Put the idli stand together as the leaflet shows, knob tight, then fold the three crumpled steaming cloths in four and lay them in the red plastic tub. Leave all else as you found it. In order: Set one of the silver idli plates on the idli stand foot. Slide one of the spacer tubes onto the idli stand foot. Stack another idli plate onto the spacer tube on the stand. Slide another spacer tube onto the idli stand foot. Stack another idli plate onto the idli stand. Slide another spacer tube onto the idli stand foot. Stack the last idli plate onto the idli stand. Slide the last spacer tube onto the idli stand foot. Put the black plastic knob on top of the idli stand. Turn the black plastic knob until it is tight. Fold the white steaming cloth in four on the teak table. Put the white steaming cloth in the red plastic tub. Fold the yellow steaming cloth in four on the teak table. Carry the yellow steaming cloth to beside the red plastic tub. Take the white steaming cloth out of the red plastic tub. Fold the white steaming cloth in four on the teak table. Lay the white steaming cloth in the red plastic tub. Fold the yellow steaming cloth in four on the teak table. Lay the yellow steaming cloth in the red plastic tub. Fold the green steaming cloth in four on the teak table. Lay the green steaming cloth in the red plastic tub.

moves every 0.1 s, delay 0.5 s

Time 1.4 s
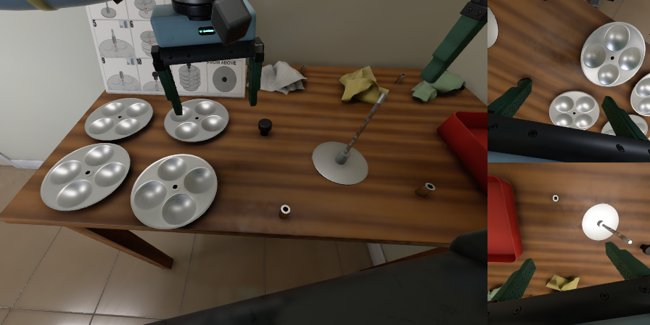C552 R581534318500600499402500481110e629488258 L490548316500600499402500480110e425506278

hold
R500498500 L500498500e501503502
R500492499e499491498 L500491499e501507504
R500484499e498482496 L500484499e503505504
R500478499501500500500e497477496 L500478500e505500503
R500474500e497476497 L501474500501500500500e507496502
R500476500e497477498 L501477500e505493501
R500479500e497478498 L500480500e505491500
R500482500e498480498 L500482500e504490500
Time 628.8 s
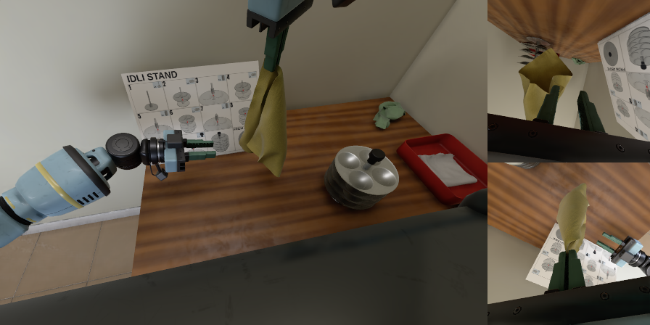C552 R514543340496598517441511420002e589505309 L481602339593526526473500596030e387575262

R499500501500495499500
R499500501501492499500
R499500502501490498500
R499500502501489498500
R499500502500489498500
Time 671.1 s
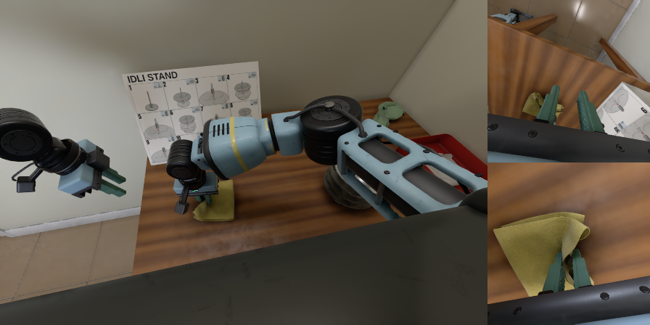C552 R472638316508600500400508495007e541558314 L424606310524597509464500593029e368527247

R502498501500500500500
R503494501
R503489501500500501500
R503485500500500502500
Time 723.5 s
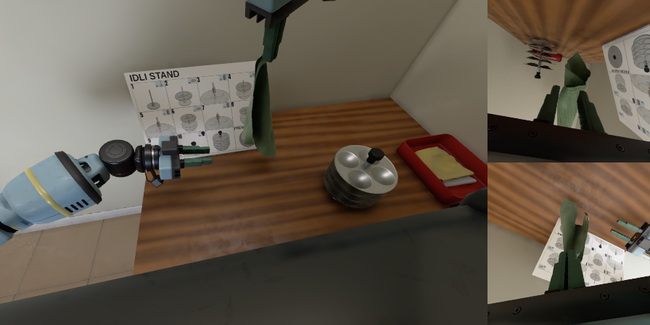C552 R514543349496598519431511428002e586499306 L478602334593526526473500596029e383574259

R499500500500517504500
R500500500499518503500
R500500500499518503500e499495497
R500500500499518503500
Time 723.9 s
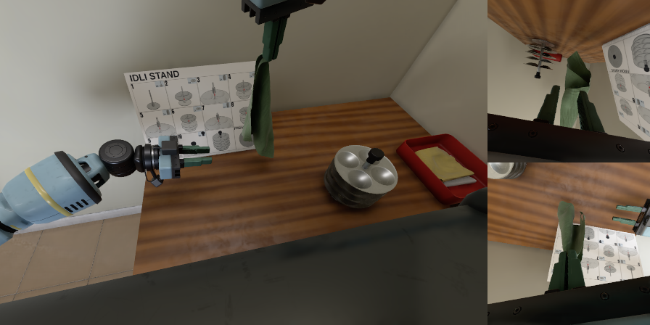C552 R514543349496598518414506450002e586498306 L478602335593526526473500596029e383574259

R499500499499517504500
R499500500500517504500
R500500500500518503500
R500500500499518503500
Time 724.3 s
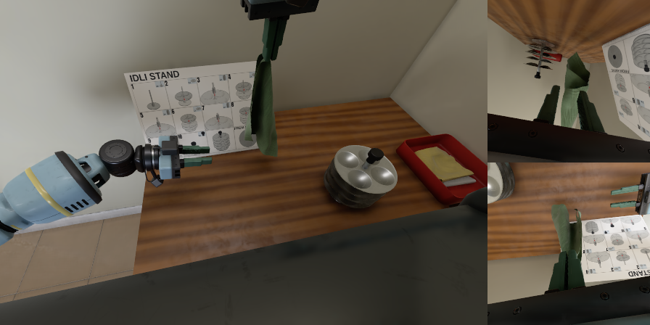C552 R514543349496598518403501475002e586496305 L478602335593526526473500596029e383574259

R500500500499518504500e499495497
R500500500499518504500
R500499499499518503500
R499500500499518503500
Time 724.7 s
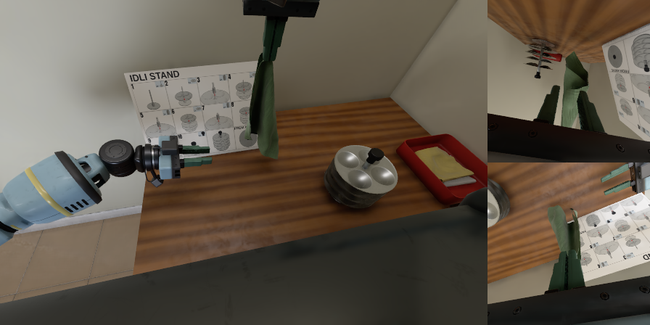C552 R513543349496598519400496502002e585495305 L478602334593526526473500596029e383574259

R499500500499517504500
R500500500499517504500
R500500500499518503500
R500500500500516503500e498494497
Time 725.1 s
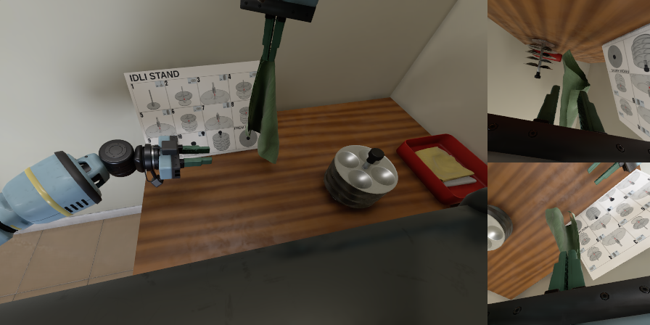C552 R513543348496598519405491530002e585494304 L478602334593526526473500596029e383574259

R499500500500513503500
R499499499500510502500
R500501500499508501500
hold
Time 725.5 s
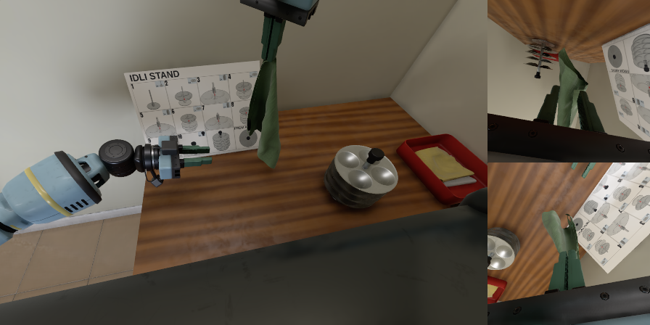C552 R513543348496598518417487555002e584493303 L478602334593526526473500596029e383574259

hold
R500500500500500500500
hold
hold
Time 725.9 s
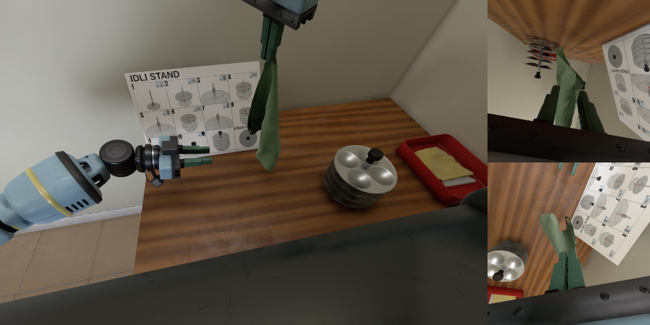C552 R513543348496598519428484568002e584492303 L478603335593526526473500596029e383574259

hold
hold
hold
hold
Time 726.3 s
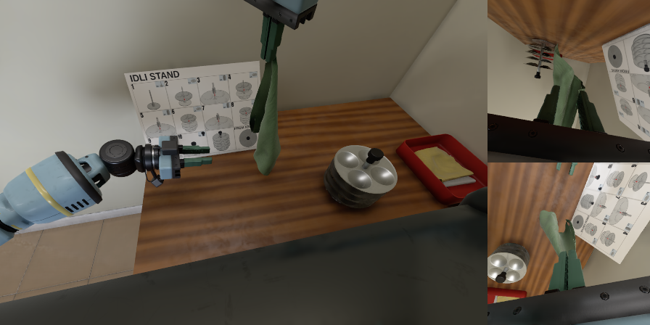C552 R513543349496598518429484568002e584492303 L478603335593526526473500596029e383574259

hold
hold
hold
hold
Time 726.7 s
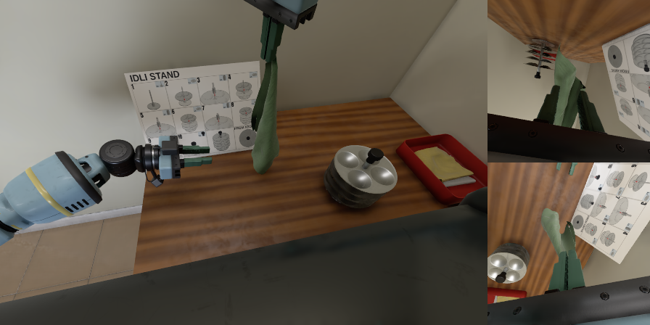C552 R513543349496598518429484568002e584492303 L478603335593526526473500596029e383574259

hold
hold
hold
hold
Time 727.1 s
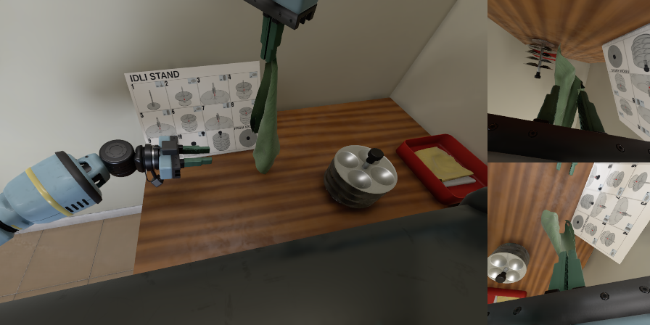C552 R513543349496598518429484568002e584492303 L478603335593526526473500596029e383574259

hold
hold
hold
hold
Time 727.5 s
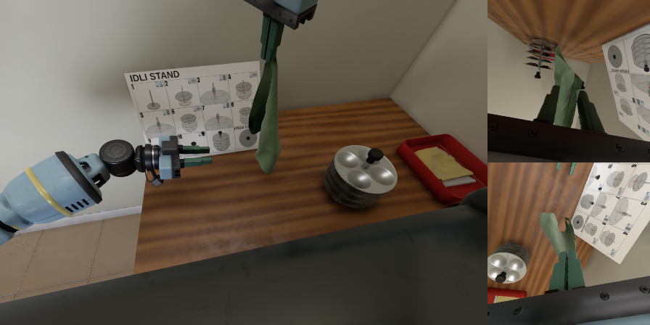C552 R513543349496598518429484568002e584492303 L478603335593526526473500596029e383574259

hold
hold
hold
hold
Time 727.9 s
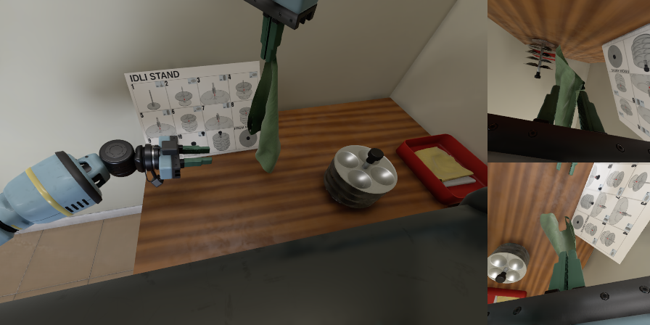C552 R513543349496598518429484568002e584492303 L478603335593526526473500596029e383574259

hold
hold
hold
hold
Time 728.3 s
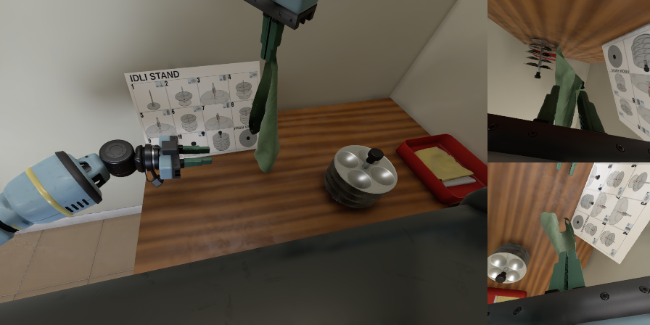C552 R513543349496598518429484568002e584492303 L478603335593526526473500596029e383574259

hold
hold
hold
L504497502500497500497
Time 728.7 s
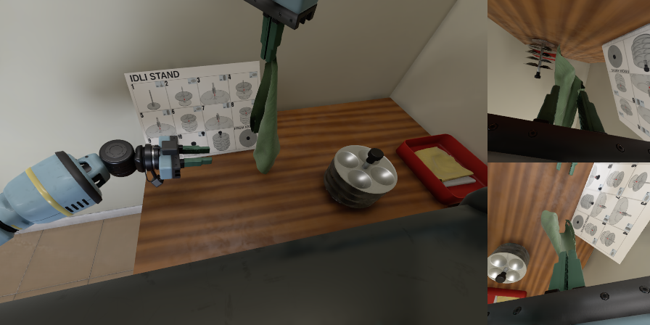C552 R513543349496598518429484568002e584492303 L478603335593526526473500596029e383574259

L509494504500494500500
L514491505500491500500
L517490507500489501496
L518491509500489500500
L519492511500488500500
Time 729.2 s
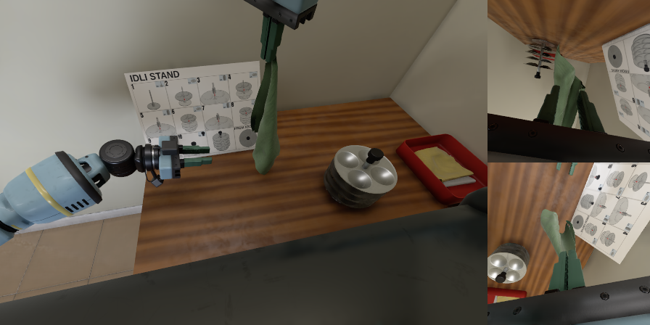C552 R513543349496598518429484568002e584492303 L478603335593526526473500596029e383574259

L520493511500488500500
L520493512500488500496
L519496513500488500500
L519496514500488500500e526468527
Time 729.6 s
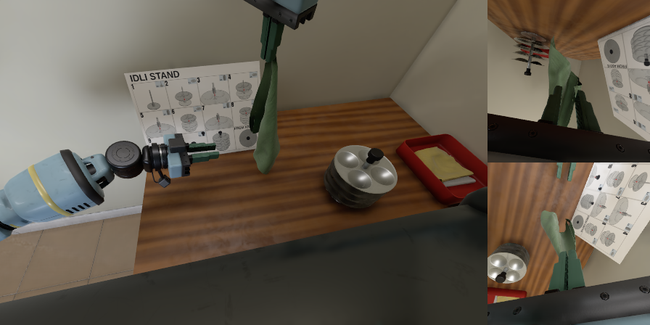C552 R513543349496598519429484568002e584492303 L485599338588526539459500591022e384568263

L518498512500489501500
L516499510500490501500
L513498508501493500500
L509500506500495500497
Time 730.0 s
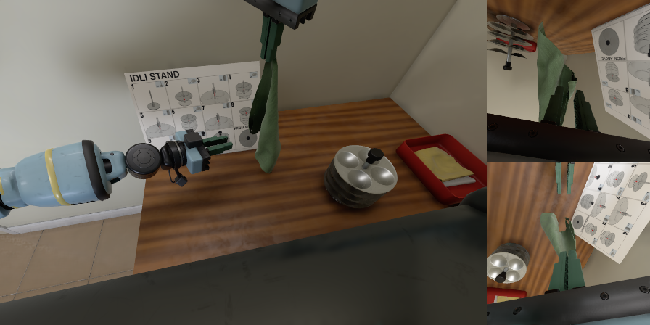C552 R513543349496598518429485568002e584492303 L494596343580526554444501583018e391552276

L505500504500497500497
hold
hold
hold
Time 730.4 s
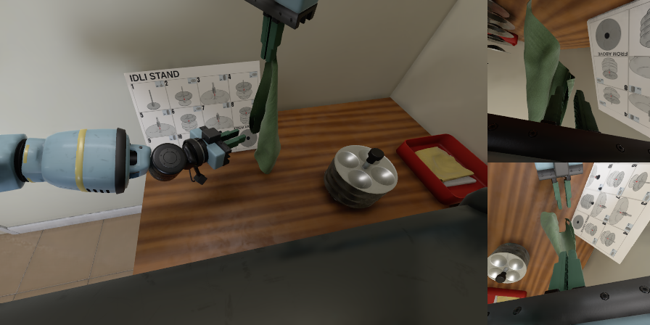C552 R513543348496598518429484568002e584492302 L502595348570526566431500573018e401544284

hold
hold
L501501500501500499500
L501502501503500497500
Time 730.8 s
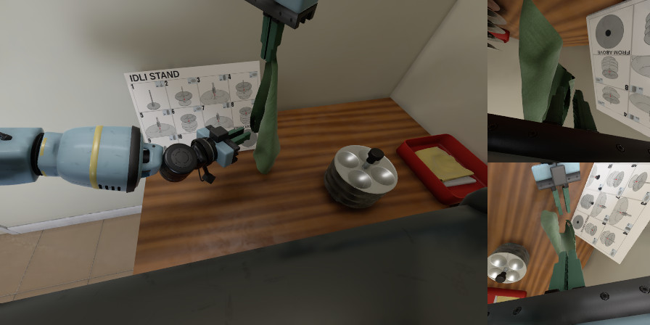C552 R513543348496598518429484568002e584492303 L503595349568526569429500570015e403544285

L501502502505500495500
L502502503507500493500
L504502504507500493500
L505502504507500493500
L505501505507500493500
L505503505506500494500
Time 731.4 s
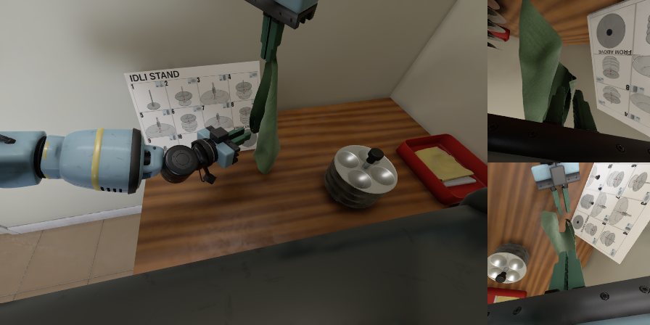C552 R513543348496598518429484568002e584492303 L504595349569522569429500570015e402550284

L506502506505500495500
L507502507504500496500
L506501506503500497500
L505501504502500498500
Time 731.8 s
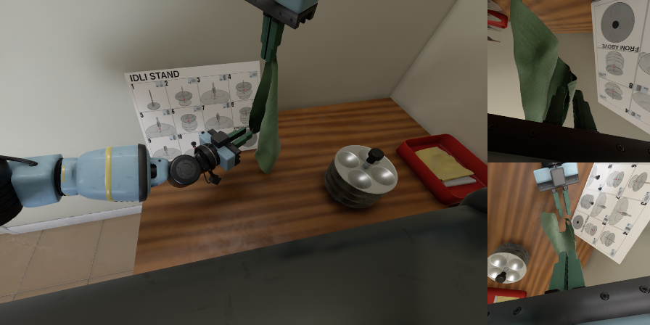C552 R513543348496598519429484568002e584492302 L505596351570507571429500570015e403564281

hold
hold
hold
hold
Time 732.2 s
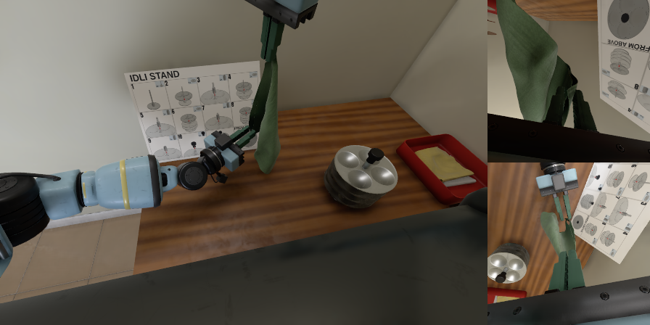C552 R513543348496598519429484568002e584492302 L508597354570497571429500570015e407571280

hold
hold
hold
hold
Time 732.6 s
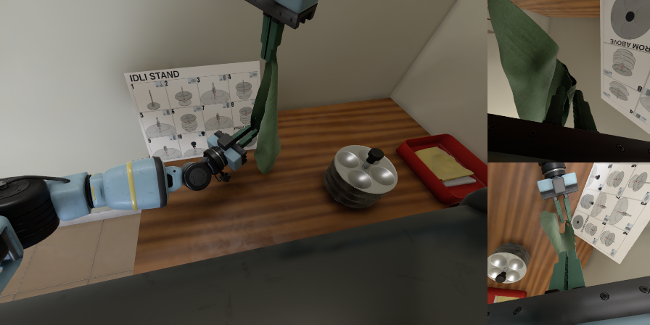C552 R513543348496598519429484568002e584492302 L509597355570495571429500570015e408572280

hold
hold
hold
hold
L500500500500500500497
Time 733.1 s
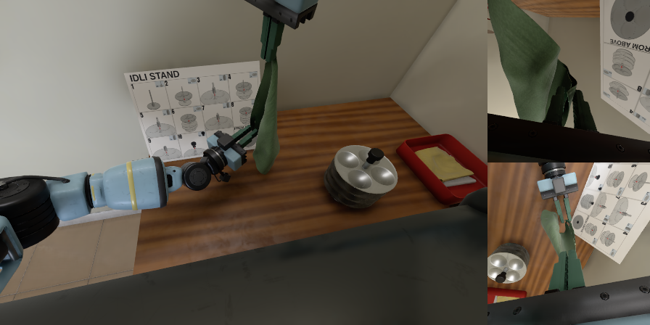C552 R513543348496598518429484568002e584492302 L509597355570495571429500570015e408572280

hold
L500500500500500500486
hold
hold
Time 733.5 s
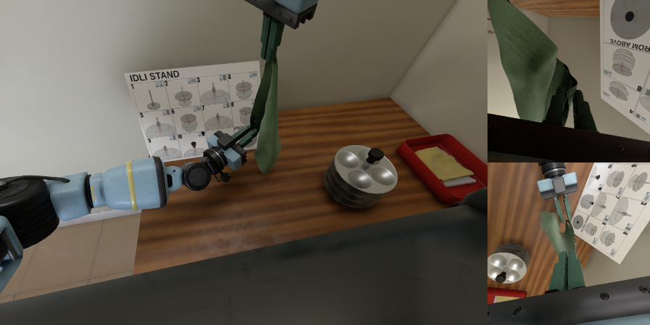C552 R513543348496598518429484568002e584492302 L509597355570495571429500570015e408572280

hold
hold
hold
L497499499499502501500
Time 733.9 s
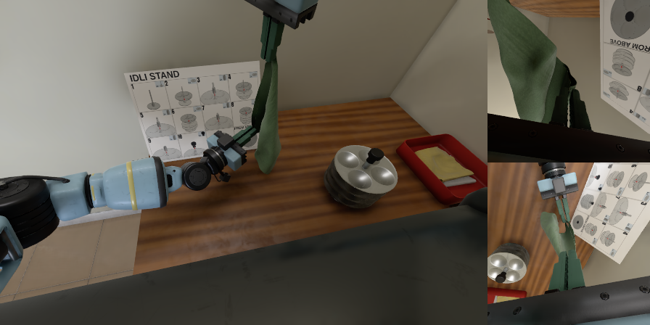C552 R513543348496598518429484568002e584492302 L509597355570495571429500570002e408572280

L494498497499503502500
L491497496498504502500
L490497494497505503500
L488497495497506504500
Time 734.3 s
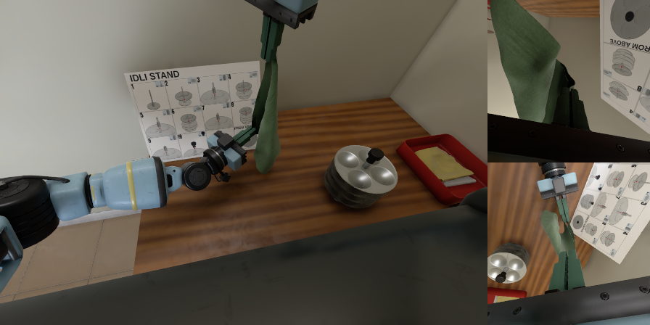C552 R513543348496598518429484568002e584492302 L509597355570495571429500570002e408572280

L488497494497506504500
L488497494497506504500
L489496494497506504500
L492497496497505503500
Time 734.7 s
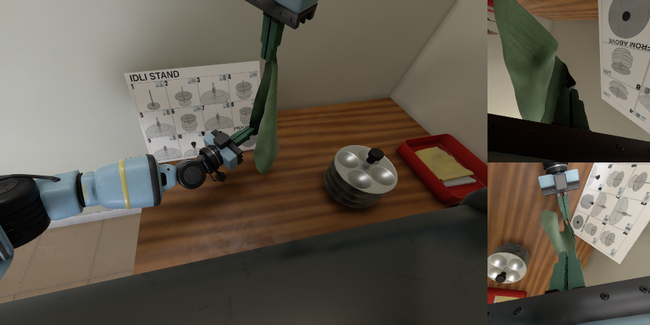C552 R513543348496598518429484568002e584492303 L506596353573499568432500573002e403568279

L495498497
L497500499499501501500
L499500500
hold
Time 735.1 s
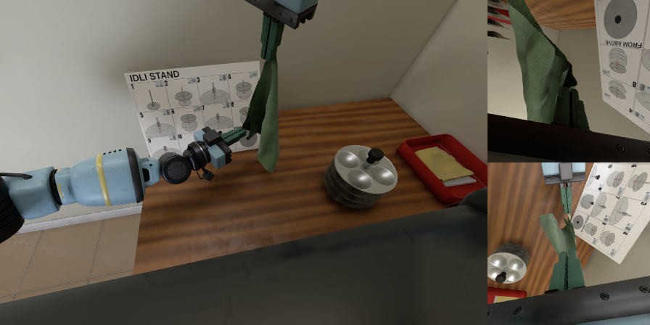C552 R513543348496598518429484568002e584492302 L501595351579507561439499579002e396564276

hold
hold
hold
L501500499
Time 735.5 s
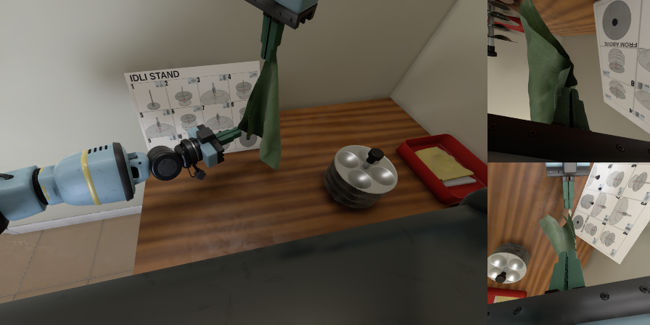C552 R513543348496598518429484568002e584492303 L498594350581510558442500581002e395563276

hold
L501499499
hold
hold
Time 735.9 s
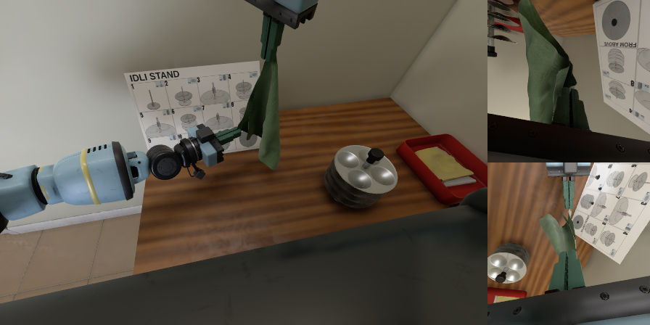C552 R513543348496598518429484568002e584492302 L498594350581510558442500581002e395563276

hold
hold
hold
hold
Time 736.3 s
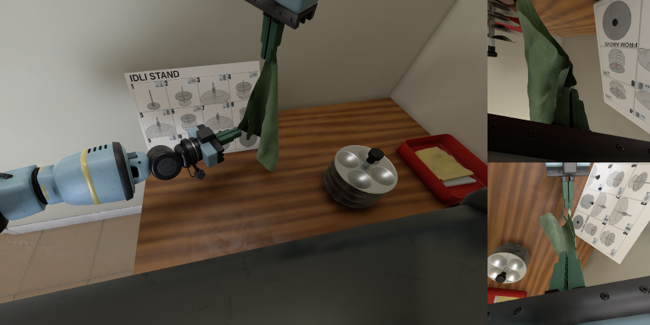C552 R513543348496598518429484568002e584492302 L499594350581510558442500581002e395563276

hold
hold
hold
hold
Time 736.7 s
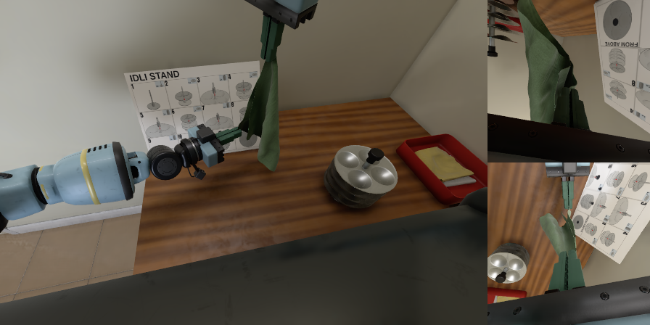C552 R513543348496598518429484568002e584492302 L499594350581510558442500581002e395563276

R500500500500496500500 L498499500499501501500
R500501500501492499500 L495498499498503503500
R500502500501488498500 L493497497497504505500
R499502500500485498500 L491496497496504506500e492482500
R499502500500484498500 L490496498496504507500e495465505
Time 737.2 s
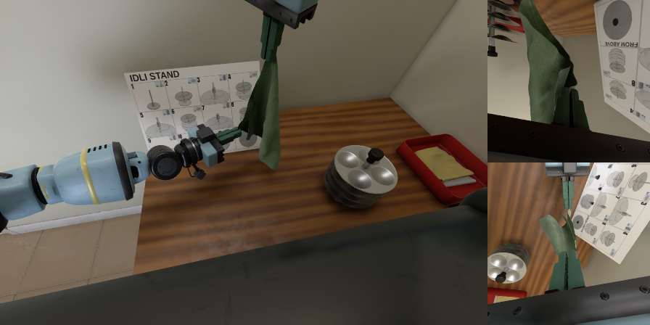C552 R513543348496598518429484568002e584492302 L499594350581510558442500581002e395563276

R500503500501483497500 L490496497496504508500e500448510
R500503500501482497500 L490495497496504508500e506441511
R500504500500483497500 L489496496495504508500e509445508
R500503500501483498500 L488495497495505508500e513447506
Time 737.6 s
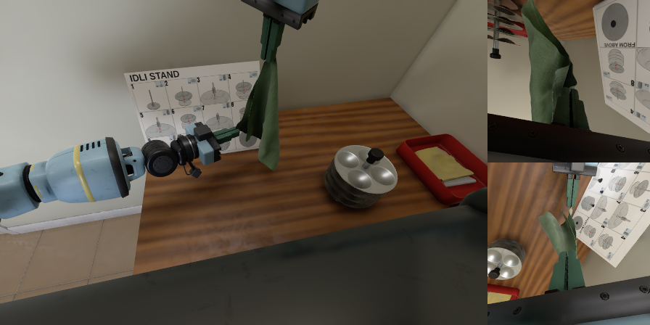C552 R513543348496598519419485557002e585493303 L497593349583517554445500584002e392559275

R500504499501483498500 L489495497496505508500e517449504
R500505499501483497500 L489495497496504508500e518456502
R499504500501483497500 L490495497496504508500e516464500
R499505500500482497500 L489496496495504508500e515469499
